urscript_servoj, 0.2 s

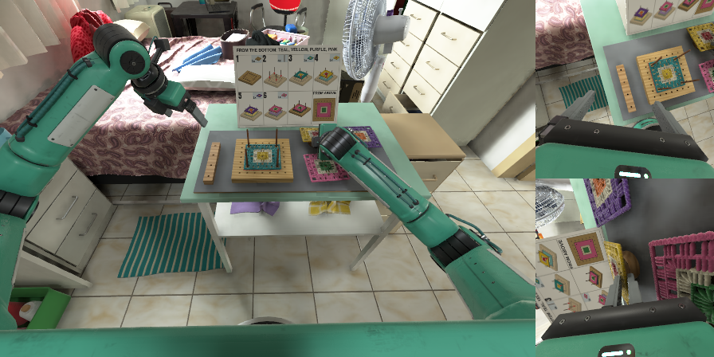R joints 42 31 -45 100 12 -71 -42, 741 -198 58, 81 -2 -59, -59 1 -81, 12. L joints 67 41 -46 105 67 -98 -155, 647 214 222, 39 -19 -90, -43 -90 1, 108. Torso joints 530. Base. Camera 132 -1 557, 65 -1 -76, -2 -100 0
servoj([0.7311, 0.5330, -0.7808, 1.7499, 0.2097, -1.2388, -0.7358]) # right
rq_move(227) # right
servoj([1.1770, 0.7149, -0.8058, 1.8370, 1.1706, -1.7119, -2.7041]) # left
rq_move(6) # left
set_torso([0.530])
set_base([0.000, 0.000, 0.0000])

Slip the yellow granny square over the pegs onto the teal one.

servoj([0.6814, 0.5461, -0.7792, 1.7938, 0.0556, -1.1449, -0.6693]) # right
rq_move(255) # right
servoj([1.1777, 0.7151, -0.8055, 1.8377, 1.1709, -1.7127, -2.7034]) # left
set_base([0.000, 0.000, -0.0004])
